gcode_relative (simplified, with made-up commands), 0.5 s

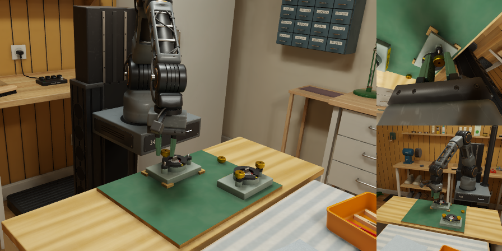R 416 -225 97, -1 -1 -100, -73 -68 1, 24. Base. Camera 1051 -854 482, -63 70 -33, 73 68 6

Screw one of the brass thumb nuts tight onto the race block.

G91 G1 X0.1 Y-0.3 Z-11.3 A0.0 B0.0 C0.0 S19.9
